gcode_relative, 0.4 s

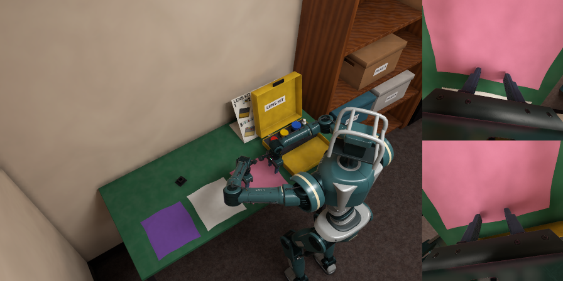R 416 83 24, 1 0 -100, 100 -3 1, 50. L 421 289 23, -1 1 -100, -100 2 1, 51. Base. Camera -501 921 1764, 58 -28 -77, -51 -86 -7

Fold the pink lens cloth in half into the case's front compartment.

T1 G91 G1 X0.1 Y0.1 Z-3.6
T2 G91 G1 X0.0 Y0.0 Z-4.6
